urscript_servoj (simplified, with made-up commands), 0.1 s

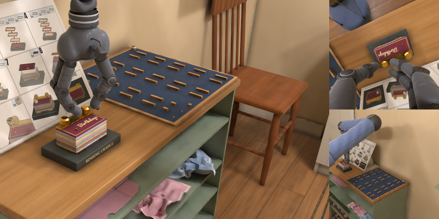R joints 111 10 -107 101 -73 18 129, 700 109 892, 0 0 -100, 62 79 0, 26, tips 0 -25 176, 15 24 178, -15 23 178. Torso joints 562. Camera 264 880 1346, 27 -84 -46, -94 -34 7
servoj([1.9359, 0.1770, -1.8723, 1.7649, -1.2685, 0.3064, 2.2441])
rq_move(212)
set_thumb([0.000, -0.025, 0.176])
set_index([0.015, 0.024, 0.178])
set_middle([-0.015, 0.023, 0.178])
set_torso([0.562])

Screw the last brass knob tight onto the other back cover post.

servoj([1.9777, 0.1608, -1.9219, 1.7665, -1.2165, 0.3325, 1.8312])
rq_move(211)
set_torso([0.560])
